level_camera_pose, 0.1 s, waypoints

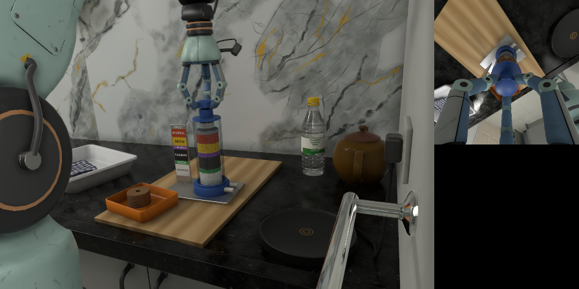R -37 125 802, 0 100 -1, -13 -1 -99, 34, tips 0 -25 146, 22 12 147, -22 13 146. Base. Camera 369, -2 28 96, 100 7 0
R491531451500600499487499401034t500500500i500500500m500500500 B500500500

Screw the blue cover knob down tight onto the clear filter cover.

R491531450500600499510499401043t500495500i504502500m496502500
